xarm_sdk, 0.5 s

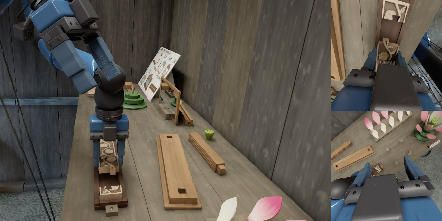R 439 -279 329, 56 -10 -82, -17 -98 0, 94. L 416 -79 61, 0 0 -100, -97 -26 0, 51. Base. Camera 543 -712 423, 2 95 -31, 100 0 8
right.set_servo_cartesian([439.2, -279.4, 329.2, -179.9, -34.7, -10.1])
right.set_gripper_position(850)
left.set_servo_cartesian([416.2, -79.1, 61.1, -180.0, 0.0, -74.9])
left.set_gripper_position(459)
base.move(0.0, 0.0, 0.0)

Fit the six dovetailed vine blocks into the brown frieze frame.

right.set_servo_cartesian([439.1, -279.3, 329.3, -180.0, -34.8, -10.0])
left.set_servo_cartesian([415.5, -75.7, 47.7, -180.0, 0.0, -74.9])
left.set_gripper_position(371)
base.move(-0.1, 0.1, 0.0)
